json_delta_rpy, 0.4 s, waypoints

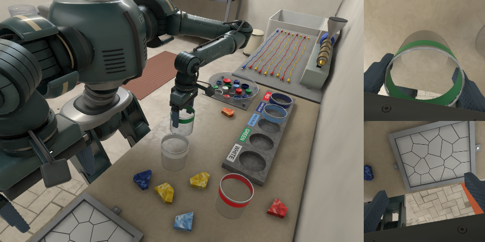R 305 -373 256, 0 0 -100, 1 -100 0, 110. L 264 99 88, 0 1 -100, 1 -100 -1, 86. Base. Camera 559 -448 585, -37 68 -64, 85 53 7

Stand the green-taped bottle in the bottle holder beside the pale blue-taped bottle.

{"left": {"position": {"x": 8.5, "y": 3.5, "z": 74.6}, "grip": 0.76}, "base": {"forward": -0.2, "left": 0.0, "turn_left": 0.0}}
